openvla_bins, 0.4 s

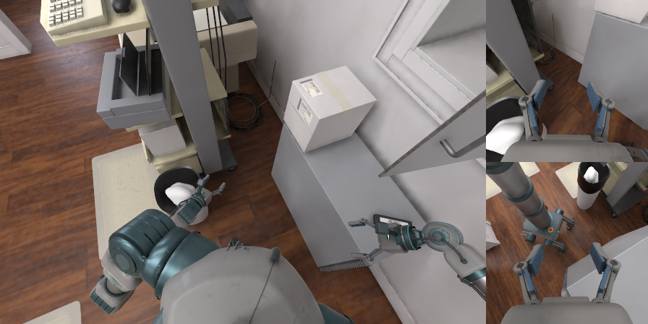R 344 242 695, -64 28 72, 13 -88 46, 81. L -128 91 1028, 42 -51 75, 89 40 -23, 72. Base. Camera 1684, 0 -48 -88

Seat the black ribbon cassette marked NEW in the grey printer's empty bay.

128 128 128 128 128 128 216 128 128 128 128 128 128 191 158 87 135
